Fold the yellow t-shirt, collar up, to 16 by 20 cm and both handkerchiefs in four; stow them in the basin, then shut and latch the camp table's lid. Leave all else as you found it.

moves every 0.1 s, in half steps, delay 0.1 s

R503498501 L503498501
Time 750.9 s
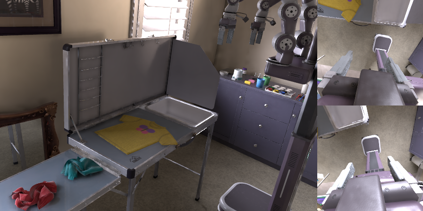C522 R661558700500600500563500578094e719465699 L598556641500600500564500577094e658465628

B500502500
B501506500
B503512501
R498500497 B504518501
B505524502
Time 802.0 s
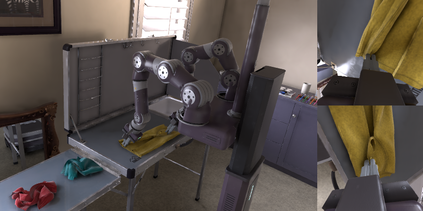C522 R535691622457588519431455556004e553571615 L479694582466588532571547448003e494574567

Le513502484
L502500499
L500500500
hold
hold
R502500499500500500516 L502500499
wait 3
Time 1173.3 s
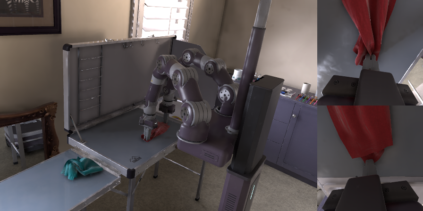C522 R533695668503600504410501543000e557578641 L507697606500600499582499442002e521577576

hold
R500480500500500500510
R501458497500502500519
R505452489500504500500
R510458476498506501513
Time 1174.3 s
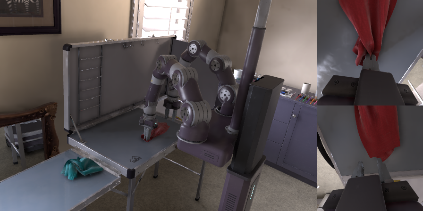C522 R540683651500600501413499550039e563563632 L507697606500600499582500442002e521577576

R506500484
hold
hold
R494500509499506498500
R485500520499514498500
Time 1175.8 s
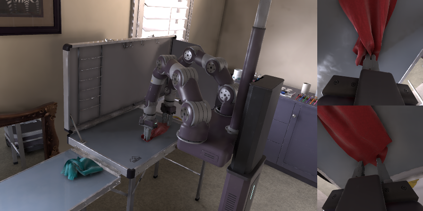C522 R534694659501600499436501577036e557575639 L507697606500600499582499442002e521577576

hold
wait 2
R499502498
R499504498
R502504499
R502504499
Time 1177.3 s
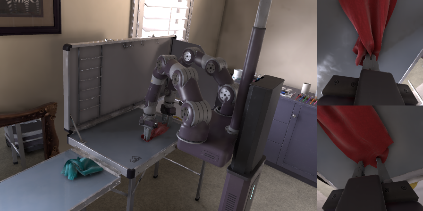C522 R534695659500600499436501577036e557576639 L507697606500600500582500442002e521577576

R506504491500500500514
R506504491
R508504490499500498510
R509504489
R508504490499500498509
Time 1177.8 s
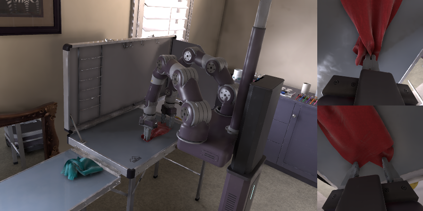C522 R535695657500600500436500577065e557575638 L507697606500600499582499442002e521577576

R508504490
R508504490499500498510
R509502489
R508502490497500499510
R509502492
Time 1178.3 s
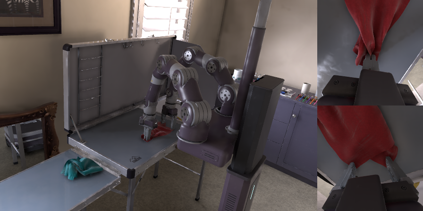C522 R537695655500600500436500577094e558574637 L507697606500600499582499442002e521577576

R507504493
hold
hold
R502502496499500498500
hold
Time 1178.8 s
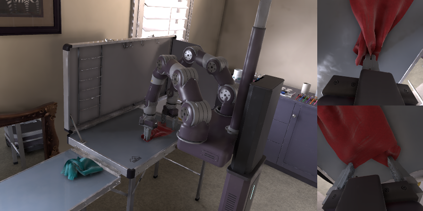C522 R538695654500600500436500577094e558574637 L507697606500600499582500442002e521577576

hold
R502484496
R502466496499500498490
R503456498499490498486
R507458495499480498481
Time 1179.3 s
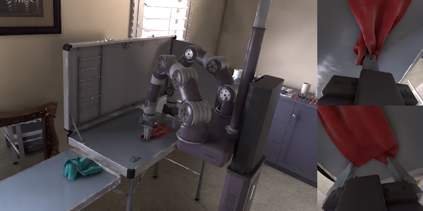C522 R538691654500600500435501576080e560569636 L507697606500600499582499442002e521577576

R510462490500474500500
R514470488500472500491
R515482487500478500500
R514490488500484500500
R509496492499490498500
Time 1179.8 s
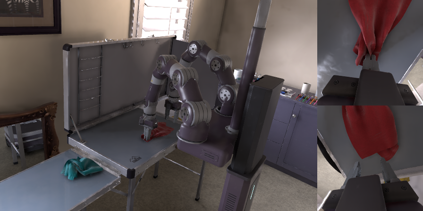C522 R541683652500600500420500560056e563563633 L507697606500600499582499442002e521577576

hold
R501498497500500500500
hold
hold
R498502494500492500494
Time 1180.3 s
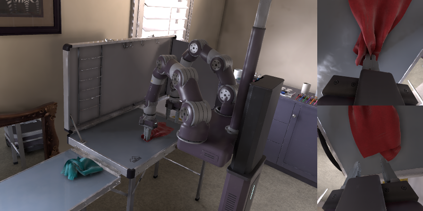C522 R542683651501600499418501558056e563563633 L507697606500600499582499442002e521577576

R495508489500484500482
R494522487501474502500
R495536489501470502500
R497544492501478502500
R499542496501490502500
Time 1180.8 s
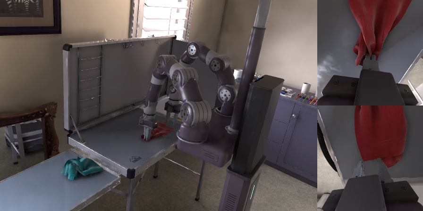C522 R540689649500600500409500541038e559569634 L507697606500600499582500442002e521577576

R502526499500496500500
R502508499500498500497
hold
hold
hold
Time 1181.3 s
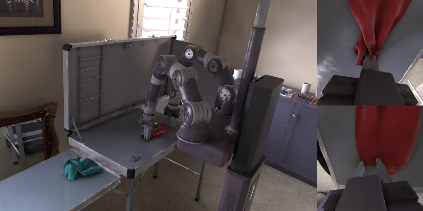C522 R541694649500600500407500538035e558572635 L507697606500600499582500442002e521577576

hold
R499500498
R499502498
hold
R502504499
R502504499
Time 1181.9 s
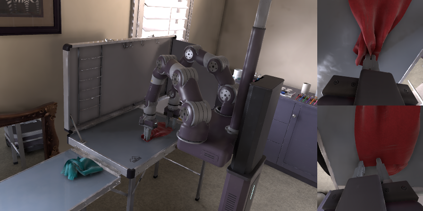C522 R540695649500600500407500538035e558572635 L507697606500600499582499442002e521577576

R501504497
R501504497
hold
R502504499
hold
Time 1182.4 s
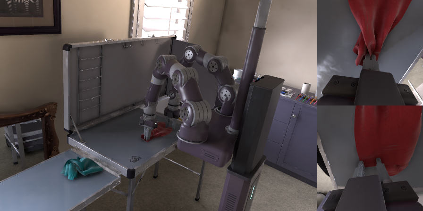C522 R540695649499600500407500538035e558573635 L507697606500600500582500442002e521577576

hold
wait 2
R502502499502500499490
R502504499502500499490
hold
R501502497499500498500
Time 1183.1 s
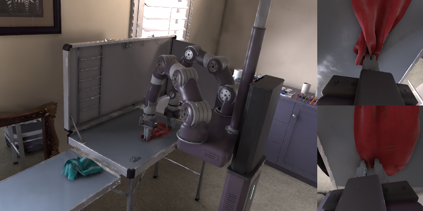C522 R540695649499600501407499538025e558573635 L507697606500600500582500442002e521578576

R501502497499500498490
R503504498499500498490
R503504498500500500503
hold
R502504499501500497491
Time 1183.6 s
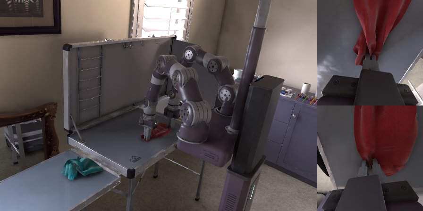C522 R540695649499600500408499538018e558573635 L507697606500600500582500442002e521577576

hold
hold
hold
R503502498500500500495
hold
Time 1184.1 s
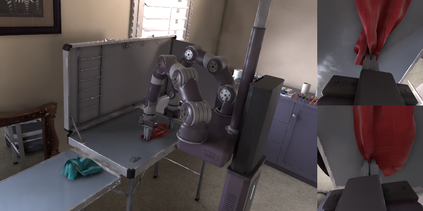C522 R540695649500600500408500538002e558573635 L507697606500600500582500442002e521577576

R502504496
hold
hold
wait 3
R501486497499506498500 L501486497
R498466497499514498500 L498466494501502502500
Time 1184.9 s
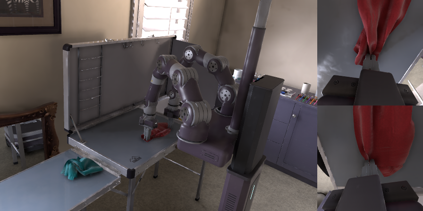C522 R540695649500600500408500539002e558572635 L507697605500600499582499442002e521577576

R493444497500520500500 L495444493
R491430497502524499500 L493434490
R486426497500524500500 L489428491502502499500
R483430500501520502500 L485430493503502501500
R477432501502512503500 L479432495505500504500
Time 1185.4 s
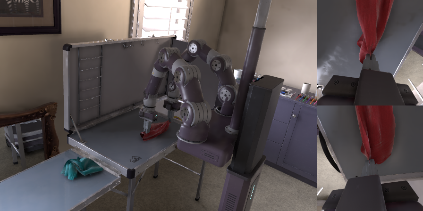C522 R538679649499600501417499556002e563559628 L505681604500600501581501441002e523563568

R471434500505504507500 L475434495506500505500
R465434502506500508500 L467432498507500507500
R462436504506498508500 L461434500507498507500
R456438506506498508500 L457438501509498506500
R452440508507498510500 L455440505510498508500
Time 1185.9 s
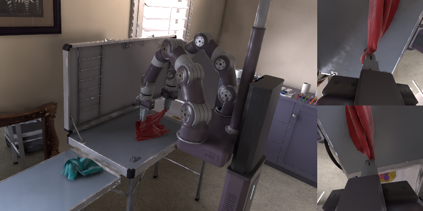C522 R529661650493600506419491558002e568550621 L496663604494599508581509442002e524553559

R454444507505498511500 L455442505507498507500
R452444508505500511500 L455444505507500507500
R452446508505500511500 L455446505508500509500
R452448511506500513500 L453448506510500510500
R450450512506500513500 L450448508509500513500
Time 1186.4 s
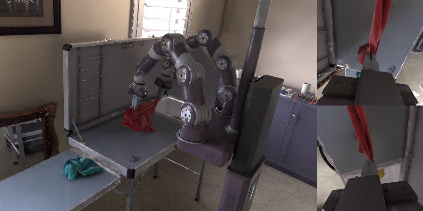C522 R515646652483598511420480557002e570546617 L483648606488598516580520444002e524548552

R447452512506500513500 L448450509509498513500
R446454513507500514500 L445452511511498512500
R444454517507500514500 L443454512510500510500
R444458517506500513500 L441456514508500512500
R442460518506500513500 L441458514509500513500
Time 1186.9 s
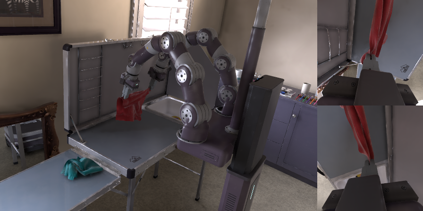C522 R501634657472595516423468555002e568546616 L468635610478594525578532446002e521547550

R450466515508500512500 L450466512508500512500
R464476511506500508500 L462474509506500508500
R482486505 L482486505
hold
R502496499501500502500 L502498499501500502500
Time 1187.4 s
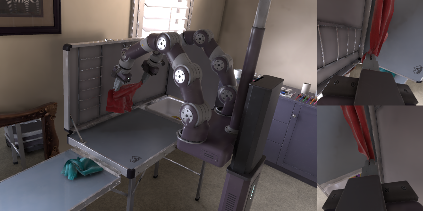C522 R491627660466592520425461554002e566548617 L458629613472592529576540448002e519548550

hold
hold
hold
hold
R503500501 L502498499
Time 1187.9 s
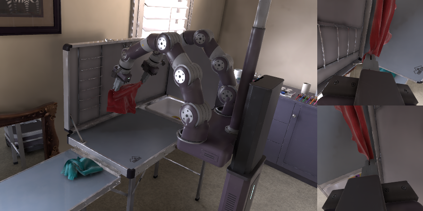C522 R491627660466592520425460554002e566547617 L458629613472591529575540448002e519548549

R504500499
hold
hold
hold
hold
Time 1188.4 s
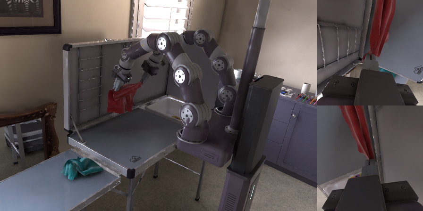C522 R491627660466592520425460553002e566547617 L458629613472591529575540448002e519548549

hold
hold
hold
hold
hold
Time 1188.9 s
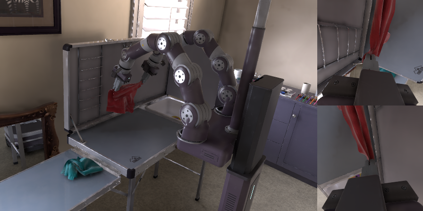C522 R491627660466592520425460554002e566547617 L458629613472591529575540448002e519548549

hold
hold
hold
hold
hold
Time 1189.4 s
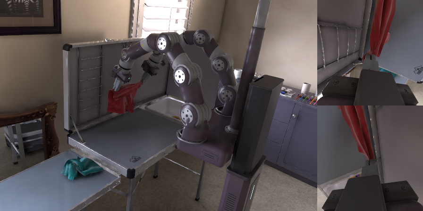C522 R491627660466592520425460554002e566547617 L458629613472591529575540448002e519548549

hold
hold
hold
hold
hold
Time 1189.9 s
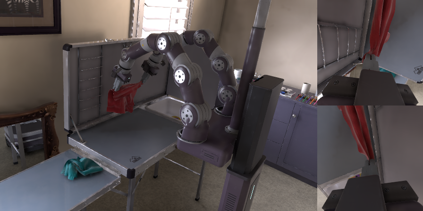C522 R491627660466592520425460554002e566547617 L458629613472591529575540448002e519548549

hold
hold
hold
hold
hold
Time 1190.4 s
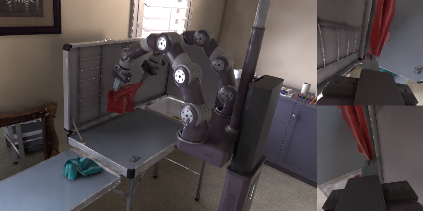C522 R491627660466592520425460554002e566547617 L458629613472591529575540448002e519548549

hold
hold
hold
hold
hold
R487510509501500502500 L485510510501500502500
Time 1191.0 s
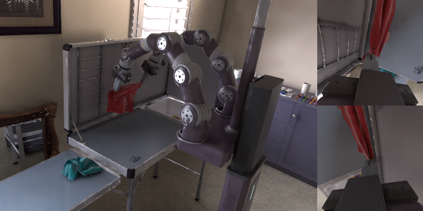C522 R491627660466592520425460554002e566547617 L458629613472591529575540448002e519548549

R472524519502500503500 L470524520
R465538527501500504500 L461540524502498503500
R468544524502500506500 L464548522
R485544513 L479548512
R501546502501500502500 L498548501
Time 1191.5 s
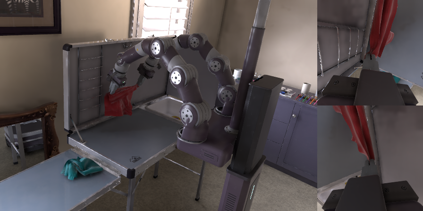C522 R483637665464591521426458553002e559555622 L450638618471591530575541449002e511557556

R521546485499500496500 L521546485498500497500
R538546474496500491500 L538546474494500492500
R544544469493500490500 L544546469492500491500
R543544468493500490500 L543544471492500491500
R544542469493500490500 L543542471492500491500
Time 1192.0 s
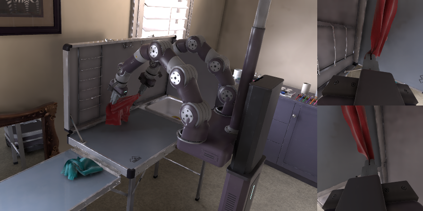C522 R491650660469593518424464554002e558557622 L457651613475593526577535447002e512558557

R544542469493500490500 L543542471492500491500
R544540469495500489500 L546542471493500490500
R543540468495500489500 L546540471493500490500
R542540469493500490500 L543540471493500493500
R542544469493500490500 L543542471492500491500
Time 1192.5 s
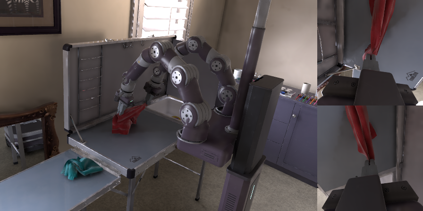C522 R502661652477597513421474556002e558558621 L469663605482597519580525445002e513559557

R544544469493500490500 L543546471492500491500
R544544469495500489500 L543546471492500491500
R543542471495500489500 L543544471492500491500
R543542468493500490500 L544542472492500491500
R545540467493500490500 L547540470492500491500
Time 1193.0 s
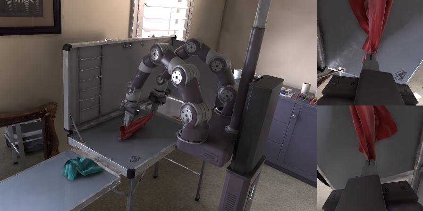C522 R513674644487599507419485557002e556561621 L480676597490599511581515444002e513563560

R546536468496500491500 L546534468493500493500
R553532464496500491500 L553532464493500493500
R561528458494500492500 L559528459493500493500
R560524456495500493500 L561526458494500495500
R555524460495500493500 L556528461494500495500
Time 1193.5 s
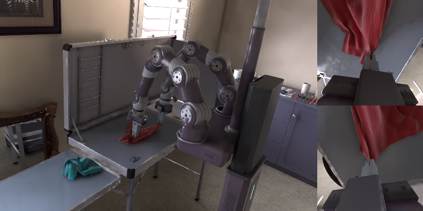C522 R527684634495600502418495558002e555563620 L494685588496600504582506443002e515565561

R538530474497500492500 L537532477495502493500
R518536488497500492500 L516536489497500495500
R497536502 L495536503498500497500
R485532510 L485532510
R488518508 L488516508
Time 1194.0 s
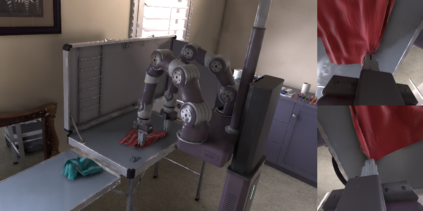C522 R532693631500600500418500558002e551571622 L499695584500600500582500443002e513572565

hold
hold
hold
hold
hold
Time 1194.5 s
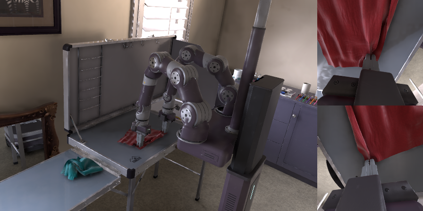C522 R531694631500600500418500558002e551571622 L498696585500600501582500443002e512573565

L502500499
R502500499 L502502499
R502502499
L501500497
R502502499 L501502497
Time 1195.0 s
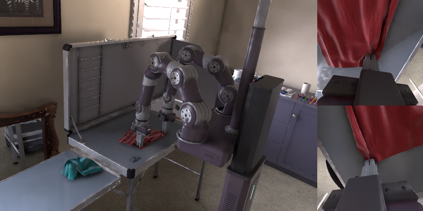C522 R531695631500600500418500558002e551572622 L498696585500600501582500443002e512573565

R502502499500500500510 L502502499500500500510
R505500497500500500508 L507500495500500500508
R510498493500500500508 L509500492500500500508
R512498492 L510498490
R512498492500500500510 L513498491500500500517
